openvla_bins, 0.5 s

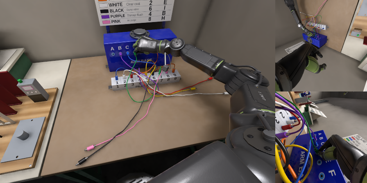R -7 -223 684, -48 -9 87, -85 -19 -49, 0, tips 15 44 123, 16 52 126, 6 44 72, -10 40 64, -21 39 57. L -417 -286 281, -37 -15 92, -84 -37 -40, 14, tips 15 -26 124, 15 -68 126, 6 -43 74, -10 -40 66, -21 -39 60. Base. Head -26 49. Camera 505, 0 -66 -75

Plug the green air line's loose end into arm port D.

127 132 125 128 128 128 0 126 119 134 126 138 134 128 128 124 128 129 124 128 129 125 128 127 129 128 128 128 37 128 128 128 128 128 128 128 128 128 128 128 128 128 128 128 128 128 128 128 128
